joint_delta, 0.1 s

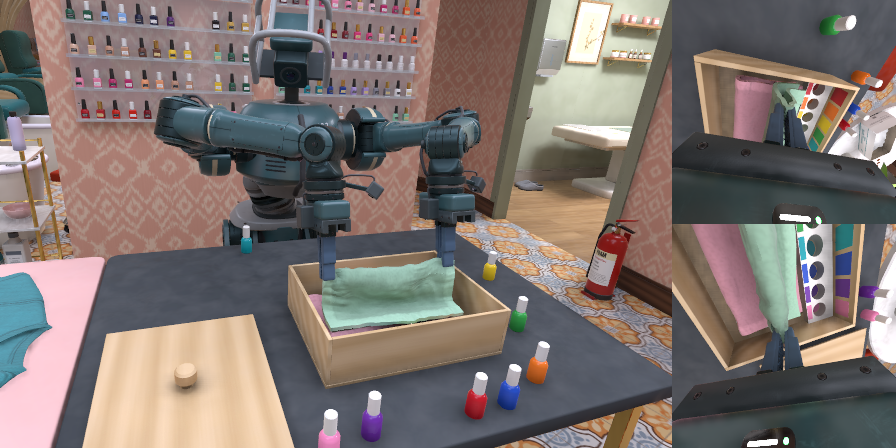R joints 108 15 -105 65 -81 79 -41, 610 -82 117, 25 0 -97, 97 0 25, 4. L joints 106 24 -100 68 -85 82 -46, 613 144 117, 25 0 -97, 97 0 25, 4. Torso joints 252. Base. Camera 1228 -307 457, -87 33 -36, 33 94 6

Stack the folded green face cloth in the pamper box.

R496510497529502502517496 L493512499525504501513496 B500500500
